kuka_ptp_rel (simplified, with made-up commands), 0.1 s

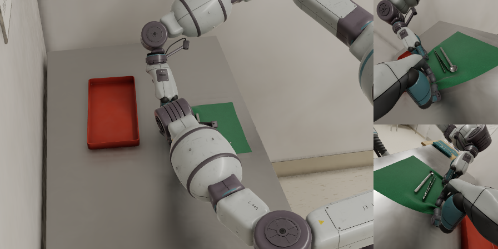R joints -22 119 40 87 149 -65 -91, 710 -409 -4, 0 3 -100, -1 100 3, 0, tips 25 46 130, 27 72 132, 9 54 89. L joints 116 14 -81 88 93 -59 -19, 705 -240 -4, 0 -3 -100, -1 100 -3, 0, tips 25 -45 130, 27 -71 132, 9 -53 89. Torso joints 309. Base. Camera 873 1093 1135, -11 -78 -61, -99 15 -1

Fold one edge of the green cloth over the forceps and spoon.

R: PTP_REL {A1 -0.09, A2 0.11, A3 0.06, A4 -0.05, A5 0.06, A6 0.05, A7 0.02}
R: SET_index({index_x 0.8, index_y -1.5, index_z 0.0})
R: SET_middle({middle_x 0.0, middle_y -0.4, middle_z -1.3})
L: PTP_REL {A1 -0.01, A2 -0.06, A3 0.01, A4 -0.09, A5 0.02, A6 -0.02, A7 -0.04}
L: SET_index({index_x 0.4, index_y 1.6, index_z 0.1})
L: SET_middle({middle_x 0.0, middle_y 0.6, middle_z -1.1})
